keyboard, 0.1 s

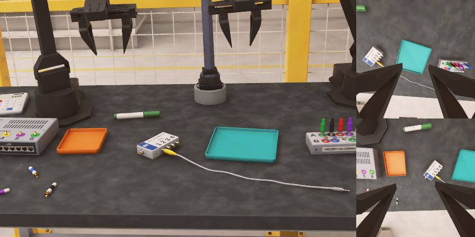R -179 324 1188, 3 100 5, 100 -3 -3, 66. L 140 330 1232, 5 100 -1, 100 -5 2, 44. Camera 1389, -2 39 92, 100 4 0

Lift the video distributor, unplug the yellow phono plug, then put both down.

R> d5 f13 s2 i1 e3 L> d1 f1 w2 q3 j2 x18
